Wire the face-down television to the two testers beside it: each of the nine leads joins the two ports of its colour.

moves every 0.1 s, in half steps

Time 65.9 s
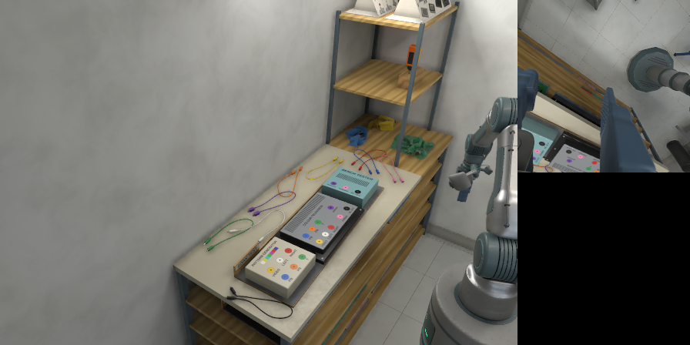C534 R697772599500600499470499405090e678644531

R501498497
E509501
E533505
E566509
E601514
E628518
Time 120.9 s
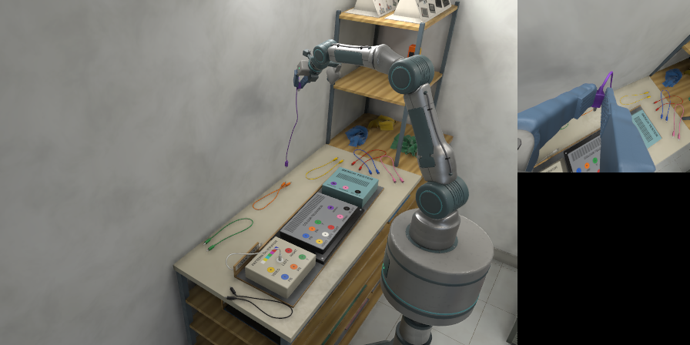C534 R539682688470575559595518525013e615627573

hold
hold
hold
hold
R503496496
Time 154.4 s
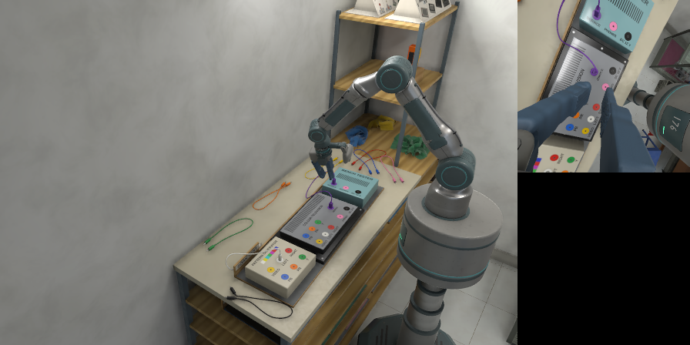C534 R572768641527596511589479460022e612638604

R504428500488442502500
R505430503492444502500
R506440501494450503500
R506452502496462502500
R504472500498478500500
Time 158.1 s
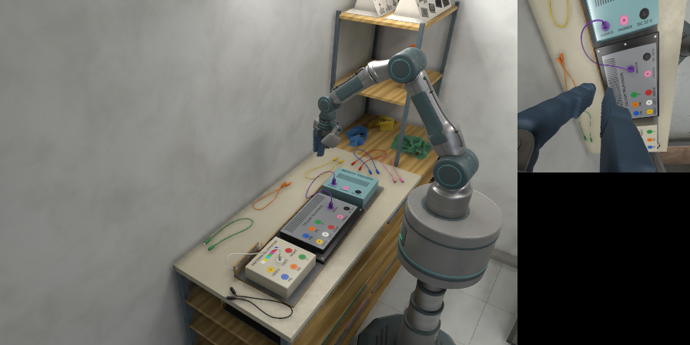C534 R562758668489599502537506407015e626634615

R486524531490560515500
R486526531488560515500
R486528532488560514500
R488530531488560513500
R488532528488560512500
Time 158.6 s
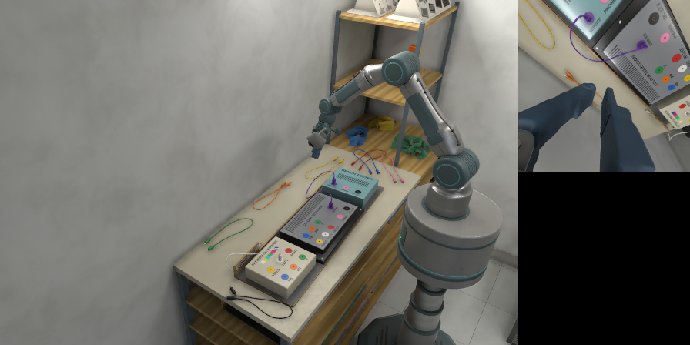C534 R558766676479598500483496402015e624640623

R490532528488558512500
R489534528485558513500
R488534529485560511500
R489534528486560511500
R488534526485560510500
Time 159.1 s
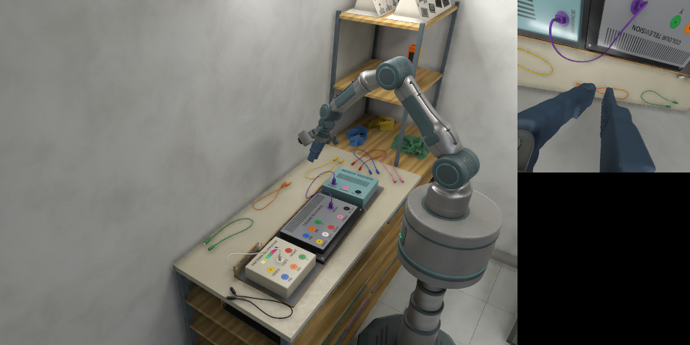C534 R555775684470595500437480425015e621647631

R490534526484558512500
R492536526483558510500
R491536527484560510500
R488536528483560511500
R490536527483558511500
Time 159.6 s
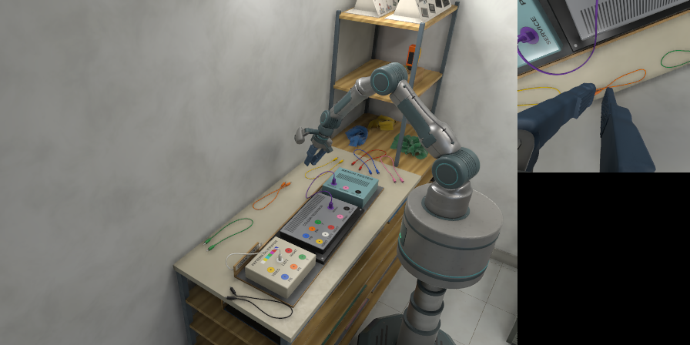C534 R552785692463593503411465472015e619655637

R492536527483558511500
R491534528482558511500
R490538528483560511500
R489536528482560511500
R489536526483558511500
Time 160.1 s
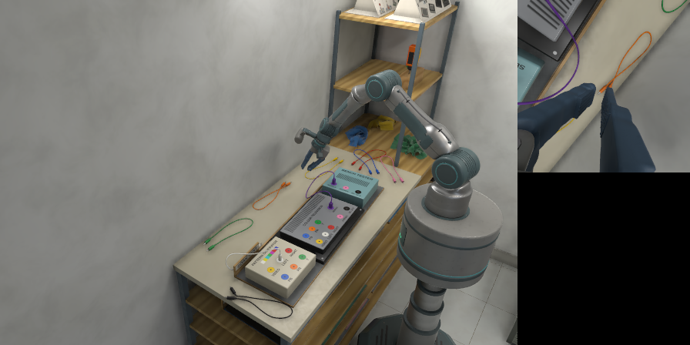C534 R549795699458590509413458526015e616664643

R492536527484558513500
R492538527483558514500
R491536530482558513500
R490536530482558513500
R489540530483558515500
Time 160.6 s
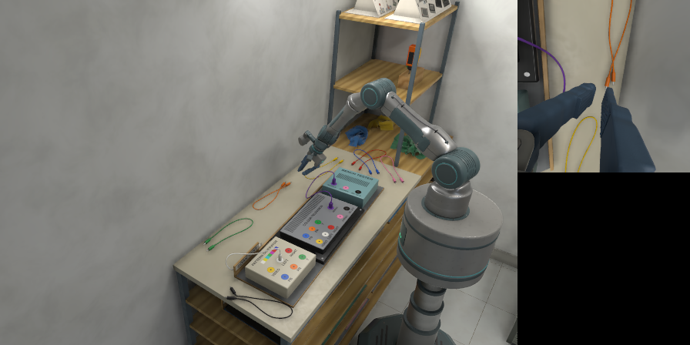C534 R546806707456588517444458572015e614674648

R489544531484554514500
R486552540489546512500
R485560548493536512500
R485560546499522508500
R488548538503510505500
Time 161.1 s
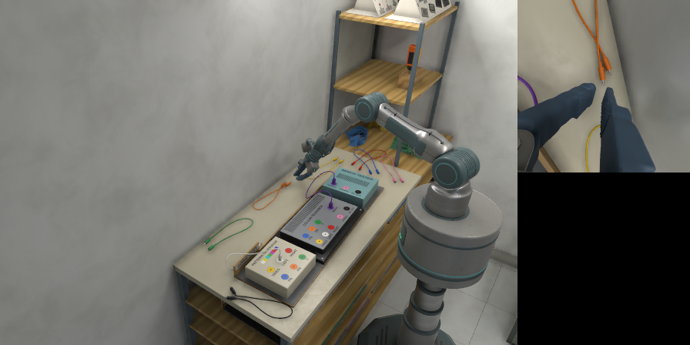C534 R542821718454586525474461588015e611691653

R493524521503502503500
R499506506
hold
hold
hold
hold
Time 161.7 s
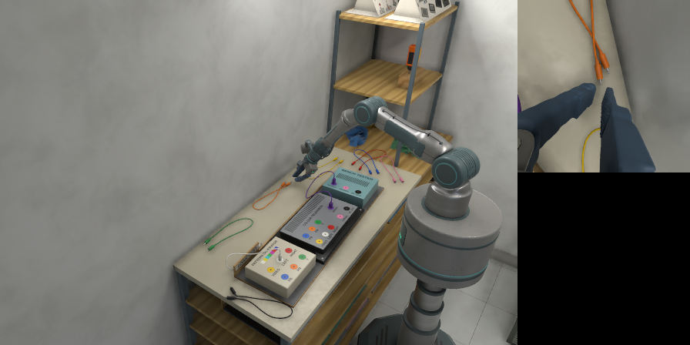C534 R541823721454585525475460588015e610696654

R503496495
hold
R503496495
hold
hold
R487500495502500500513
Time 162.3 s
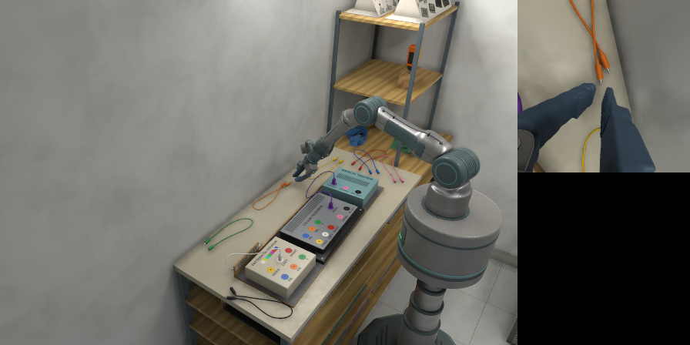C534 R541823720454585526475460588015e610696654

R470506496
R458516495502502500500
R459522500
R471524502
R485522503
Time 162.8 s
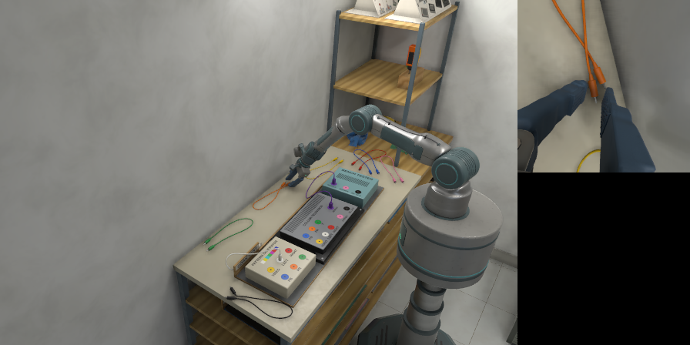C534 R532828721454585527476459588028e606705652

R493516503
R496514501
R494516501
R494516501502500502472
hold
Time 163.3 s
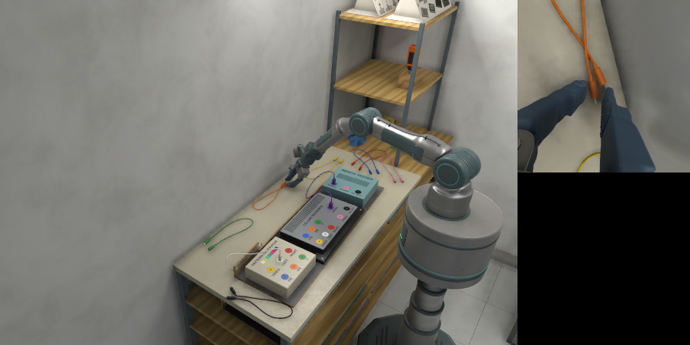C534 R532829721454585525475461589027e606708652

hold
hold
hold
hold
R505494497
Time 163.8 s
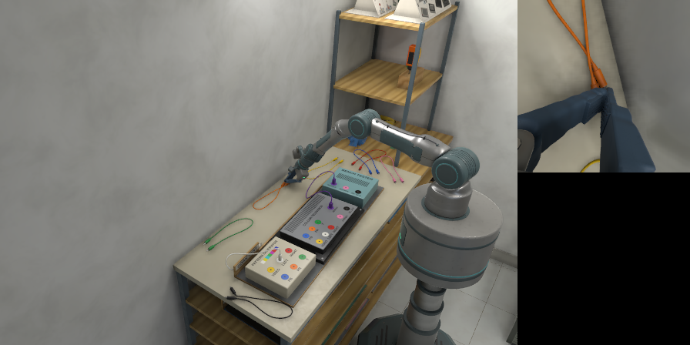C534 R530831722454585527476459588000e606710652

R509486494
R514476491
R516468489
R517472487
R512480490
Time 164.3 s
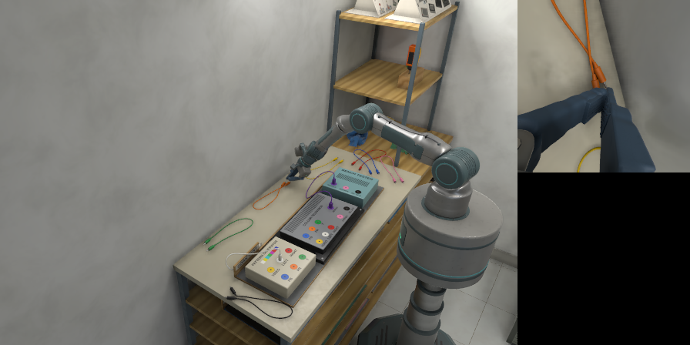C534 R533826720453584527476459588000e606703652

hold
hold
hold
R505492497500502498515
R505488495501502496500
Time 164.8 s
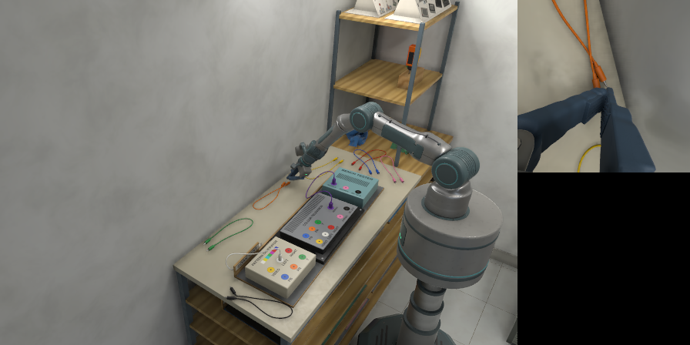C534 R534825720454585527476459588002e607702652

R505484493502504492500
R507484493502506490500
R507482495502506490500
R509482495504506489500
R509482495504508488500
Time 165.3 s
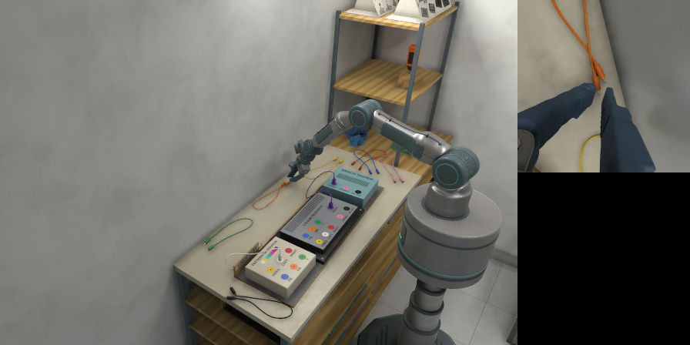C534 R535822719464588531477459588015e605698650

R509480495504508488500
R511478495502508486500
R513478495504510482500
R515486492504514478500
R517494489506514476500
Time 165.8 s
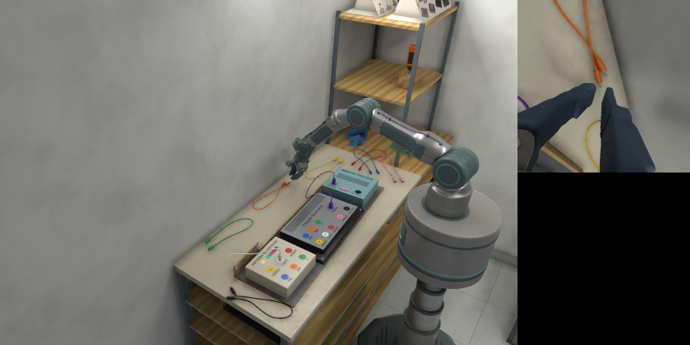C534 R538819718480591536479460589015e602695646

R519506491505514478500
R516516493505512482500
R512514494
R506502498502502496500
hold
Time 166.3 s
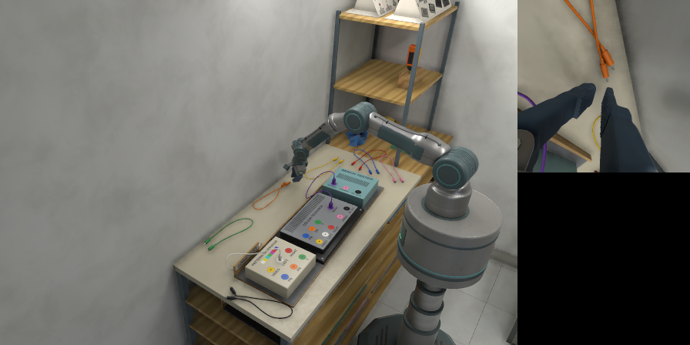C534 R540821718492592539480460589015e598698643

hold
R500498496 E498500
E484500
E461500
E443500
E443500
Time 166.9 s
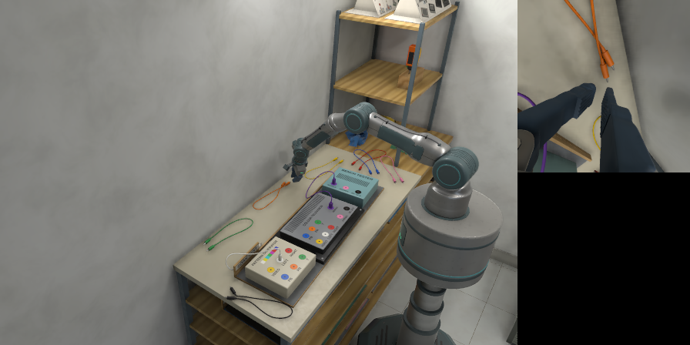C534 R540821717492592539480460589015e598698643

hold
hold
hold
hold
hold
hold
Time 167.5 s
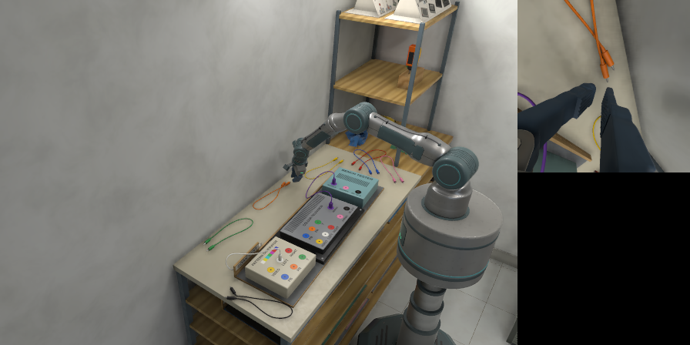C534 R540821717492592539480460589015e598698643

hold
R489506506500498502514
R476516515
R472530523502498500500
R474534525502498500500
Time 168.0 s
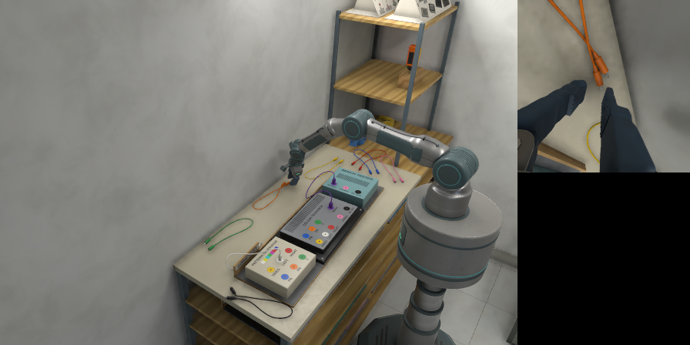C534 R535826721491591539479460589029e597706644

R483534517
R492526512500498502500
R499520506
R501518506
R501520506
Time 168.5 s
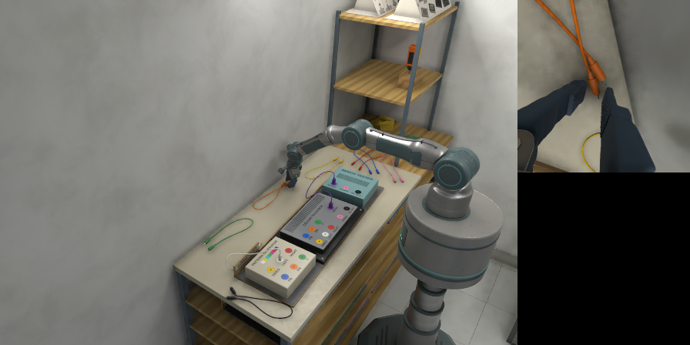C534 R533830723491592538478461589029e597718645

R501520506504500501471
R501518506
hold
hold
hold
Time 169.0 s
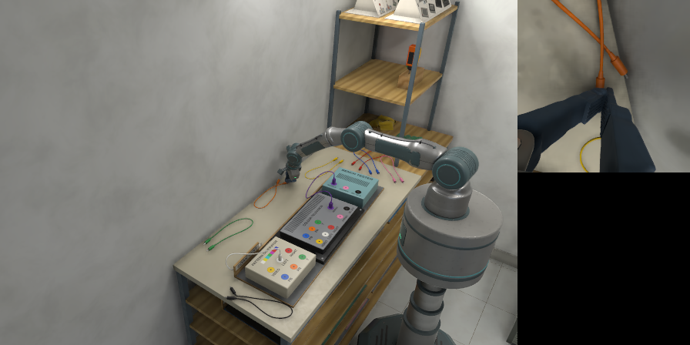C534 R533832725490591539479459589000e597720645

hold
R507500495
R507492493
R508482488
R506472487500500500500
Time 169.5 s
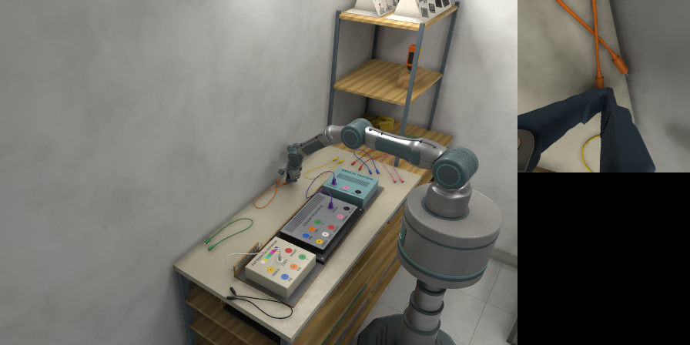C534 R534831723490591540479459589000e597717645

R506470485
R502480489
R503490493
hold
hold
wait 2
